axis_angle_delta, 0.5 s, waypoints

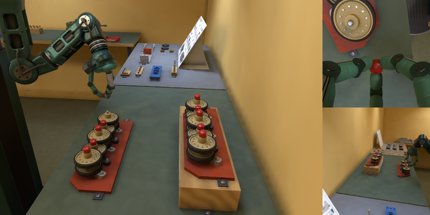R 329 29 124, 0 1 -100, -71 70 1, 14, tips 0 -15 152, 13 7 152, -14 8 151. Base. Camera 598 -785 500, -7 89 -46, 100 9 2

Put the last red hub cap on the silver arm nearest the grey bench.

position: 2.4 -6.4 -0.2; rotation: -0.06 -0.02 -1.00 6.4; gripper: 0.0; thumb: 0.0 0.9 -0.5; index: -1.3 -0.7 -0.8; middle: 1.2 -0.7 -0.7
base: 0.0 0.0 0.0
